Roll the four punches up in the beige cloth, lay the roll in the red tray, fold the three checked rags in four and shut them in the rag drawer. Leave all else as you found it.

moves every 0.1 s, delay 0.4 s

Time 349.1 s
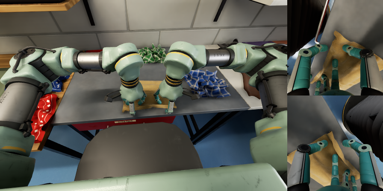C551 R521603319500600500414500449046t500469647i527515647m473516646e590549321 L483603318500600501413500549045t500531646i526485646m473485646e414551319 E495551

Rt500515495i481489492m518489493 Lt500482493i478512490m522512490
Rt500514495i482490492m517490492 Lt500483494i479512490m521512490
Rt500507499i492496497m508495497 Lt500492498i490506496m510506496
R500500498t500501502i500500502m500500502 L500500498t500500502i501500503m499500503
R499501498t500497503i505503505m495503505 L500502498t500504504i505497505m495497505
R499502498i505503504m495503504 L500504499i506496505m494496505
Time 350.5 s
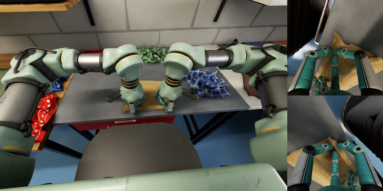C551 R521604319500600500414500449015t500484643i513507643m486508644e590549321 L483604318500600501413500549010t500513643i511494643m489494643e414551320 E495551

Rt500489503i510506503m490506503 Lt500513504i513493504m487494504
Rt500489503i510505503m490507503 L499504499t500512504i513493504m488494504
R501503499t500498502i500499501m500501501 Lt500503501i502499501m498499501
Rt500507498i490494496m510495496 L499504499t500496499i494504498m506504498
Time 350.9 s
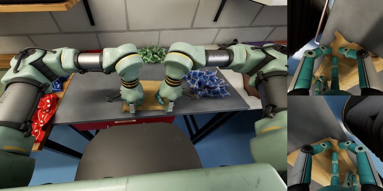C551 R521604319500600500414500449026t500479644i518511645m482510645e590549321 L483604318500600500413500549024t500521644i517490644m483490644e414551320 E495551

Rt500516494i480488490m520489490 L499503499t500490497i487508495m513508495
R500502499t500519491i476486486m523487486 Lt500488496i484510493m516509493
Rt500515493i481489489m519489489 L500502499t500484493i480512488m520512488
R499500499t500507498i491495496m509495496 L500502498t500490496i488507493m512507493
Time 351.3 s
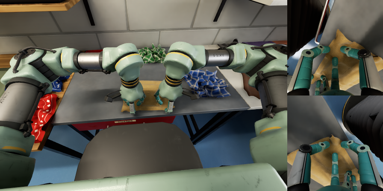C551 R521604319500600500414500449032t500476645i521513645m480512645e590549321 L483604318500600500413500549030t500524645i520488645m481489645e414551320 E495551

R499501498t500501501i496499500m504498500 Lt500497500i496502499m505502499
R500503499t500500502i499500502m501500502 Lt500500502i500499502m501500502
R500504499t500498502i501501502m500501502 L499503499t500502502i502498503m498498502
Rt500498503i502502503m499502503 Lt500503502i503498503m497498502
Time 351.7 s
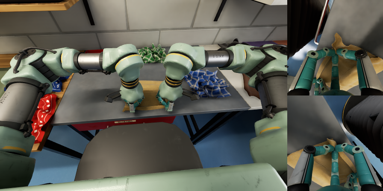C551 R527599317500600499414500448002t500489640i507503639m493503639e596544319 L489599315500600500413500549001t500512641i506497639m493497640e419546316 E495551

Rt500497503m498502502 Lt500503503i504498503m496497503
Rt500495504i504503503m497503503 Lt500504503i504498503m496497503
R500504499m496503503 L500503499t500505503i505497503
R500503499t500493503i506504503m494504503 Lt500507503i507496503m494496503
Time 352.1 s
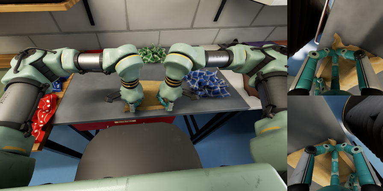C551 R521604319500600500414500449003t500489642i508504642m492504642e591549321 L483604317500600500413500549003t500512642i507496642m493496642e413551319 E495551

Rt500491504i508505504m491505504 Lt500508504i509495504m492495504
Rt500490504i509506504m491505504 L499503499t500508504i509495504m491495504
Rt500490504i509506504m490506504 Lt500509504i509495504m491495504
R500504499t500489504i509506504m490506504 Lt500510504i510494504m491494504
R500504499t500492504i507504504m492505504 L499504499t500507504i508496504m493496504
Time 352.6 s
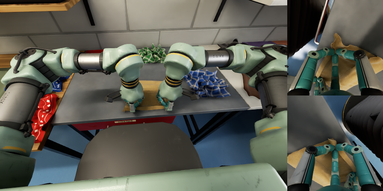C551 R521604319500600500414500449006t500489643i509505643m491505643e591549321 L483604318500600500413500549007t500513643i509495643m490495643e414551320 E495551

R500504499t500498502i501500501m499501501 L499504499t500505503i505497503m495497503
R500503499t500504499i494496498m507496498 L499504499t500499500i498502499m502502499
Rt500509496i488493494m513493494 L499504499t500494498i492505496m508505496
R500503499t500515493i481489488m520488488 L499503499t500489495i486509492m515509492
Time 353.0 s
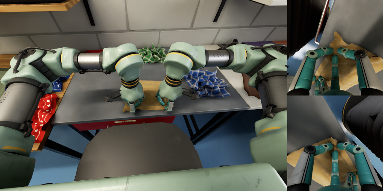C551 R521604319500600500414500449017t500483645i514508645m486508645e590549321 L483604318500600500413500549016t500517645i514492645m486492645e414551320 E495551

Rt500514493i482490488m518490488 Lt500485492i481511487m519511487
R500501498t500516491i479488484m521489484 L500501498t500483489i478513483m522513482
Ri480488485 L500502498t500483490i480512484m519512484
R500502499t500514492i481489486m519490486 L500502499t500484491i481511486m518512486
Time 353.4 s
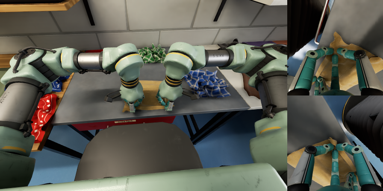C551 R521604319500600499414500449001t500490642i507504642m493503642e590549321 L483604318500600500413500549002t500510643i507496642m493496642e413551319 E495551

R500503499m518490487 L500503499
Rt500513493i483489487 Lm517512486
Rt500512493i483490488m517491488 Lt500485492i482511487m517511487
Rt500517490i478487482m522488482 Lt500482489i478513482m521513482
Rt500518489i477486481m523487481 Lt500481488i477513481m521514481
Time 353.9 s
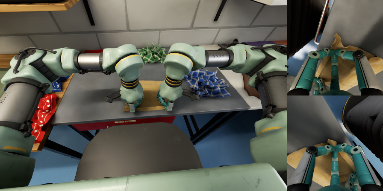C551 R527599317500600500414500448000t500491642i506504642m494503642e596544319 L489599315500600500413500548000t500509642i506497641m496496641e419546316 E495551

Ri476486480m524487480 Lm522514481
Rt500519488
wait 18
R500494501500501499500 L500495501
R499486503 L500487504
R499481505 L500481508
R499478506i476485479 L499478509
R499480507 L499480509
R499481509 L499482510
R499483510t500519488 L499483511
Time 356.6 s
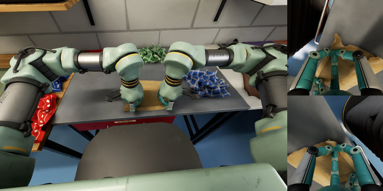C551 R521602320500600499414500449000t500493642i506504642m496500641e590547321 L483602318500600500413500549000t500509643i506497642m496496641e414549319 E495551

R499483511 L499483512
R499483512 L500483513
R499484513 L500484513
R500485514 L500485514
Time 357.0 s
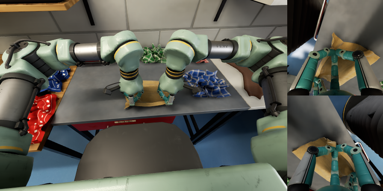C551 R526591320501600500414500449000t500492643i506505642m496501641e596538319 L489591319500600500413500548000t500509643i506497642m496496641e419539316 E495551

R500486515i475484479 L499486515
R500487516 L499488516
R499489517 L499489517
R499491517t500520487i475484478m523488481 L499491517
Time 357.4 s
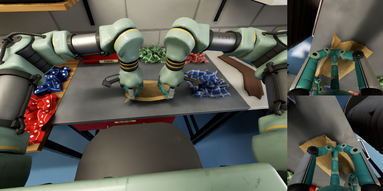C551 R526586324501600500414500449000t500492643i506505642m496501641e595534318 L489586324500600500413500549000t500509643i506497642m496496641e420535316 E495551

R499492518 L499492517
R499492518 L499492518
R499493518501500500500 L499493518
R499494518m523488480 L499494519
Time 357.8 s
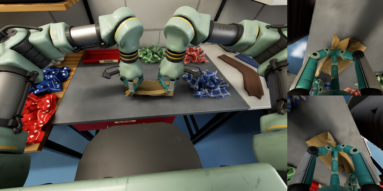C551 R526582330501600499414500449000t500492643i505505643m496501641e594531318 L489582329500600500413500549000t500509643i506497642m496496641e421532316 E495551

R499494519 L499494519
R499495520 L499495519
R499496520 L499496519
R500497519 L499497519
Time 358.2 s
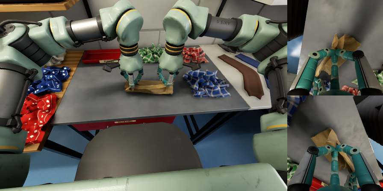C551 R526580336501600499414500449000t500492643i505505643m496501641e593529319 L488580336500600500413500549000t500509643i506497642m496496641e422530316 E495551

R500498519 L500498519
R500500519 L499500519
R499502519 L499502519
R499504518 L499505519
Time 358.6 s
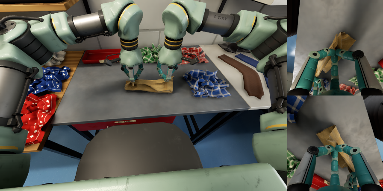C551 R526579343501600500414500449000t500492643i505505643m496501641e591528319 L488579342500600500413500549000t500509643i506497642m496496641e424528316 E495551

R499506518 L499506518
R499508518 L499508517
R499509517 L499508517
R499510516 L499509516
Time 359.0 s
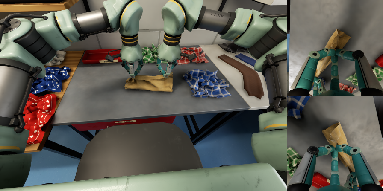C551 R526579350501600500414500449000t500492643i505505643m496501641e589528320 L488579349500600500413500548000t500509643i506497642m496496641e427528316 E495551

R499510515 L500510515
R499511514 L499511514
R500512513 L499513513
R500514512 L499514512
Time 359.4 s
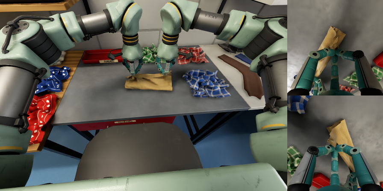C551 R526582356501600500414500449000t500492643i505505643m496501641e586530321 L488582355500600499413500548000t500509643i506497642m496496641e429530317 E495551

R500514511 L499515511
R499510508 L499510508
hold
hold
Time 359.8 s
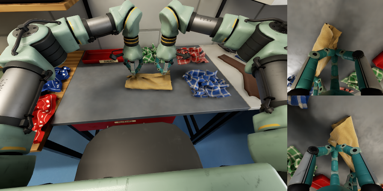C551 R526586361501600500414500449000t500492643i505505643m496501641e584532323 L488587360500600500413500548000t500509643i506497642m496496641e432532318 E495551

hold
hold
hold
L500499499
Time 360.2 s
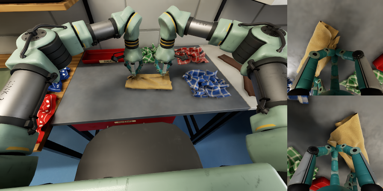C552 R526590363501600500414500449000t500492643i505505643m496501641e583534323 L488590363500600500413500549000t500509643i506497642m496496641e433534318 E495551

hold
hold
hold
hold
hold
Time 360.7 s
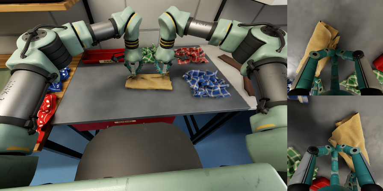C551 R526590363501600500414501449000t500492643i505505643m496501641e583534323 L488590363500600500413500549000t500509643i506497642m496496641e433534318 E495551

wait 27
R500500502 L499500501
R500501505 L499501503
R499503507 L499503504
R499504508 L500503505
R499504508 L500504505
R499503508500499501500 L500504505
R499503508 L499504505
